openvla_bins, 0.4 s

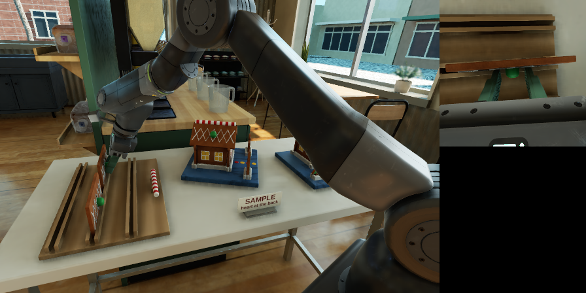R -343 56 757, -50 78 38, -29 -56 77, 38. Base. Camera 429, 4 -91 -41

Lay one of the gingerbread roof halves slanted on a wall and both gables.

128 124 127 128 128 128 36 128 128 128
